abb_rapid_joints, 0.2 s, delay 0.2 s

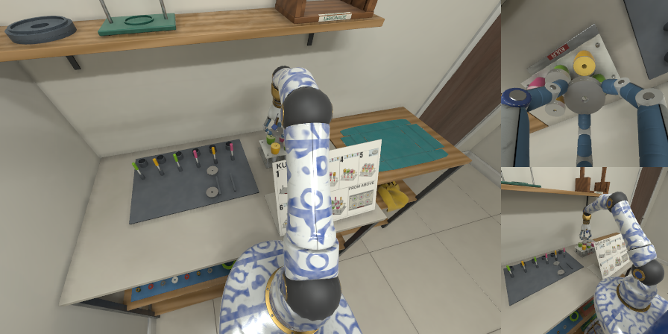R joints 10 42 -4 70 0 60 -43, 644 -139 195, 13 -8 -99, 86 50 7, 48, tips 0 -31 146, 28 16 146, -27 16 147. Torso joints 594. Base. Head -14 50. Camera 15 133 764, 62 -15 -77, -23 -97 0
MoveAbsJ [10.0,41.8,-3.9,70.2,0.0,60.0,-42.7], vmax, fine, tool0;
g_MoveTo 47.5;
Set_thumb [0.0,-31.5,146.2];
Set_index [28.0,16.3,146.4];
Set_middle [-27.2,15.7,146.6];
Set_torso [593.9];
Set_base [0.0,0.0,0.0];
Set_head [-13.6,50.3];

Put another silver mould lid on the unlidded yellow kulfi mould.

MoveAbsJ [9.4,42.9,-4.1,75.9,-0.4,52.9,-41.9], vmax, fine, tool0;
g_MoveTo 32.6;
Set_thumb [0.0,-22.5,143.6];
Set_index [16.7,9.7,142.7];
Set_middle [-15.9,9.4,142.8];
Set_base [0.0,-0.2,0.0];
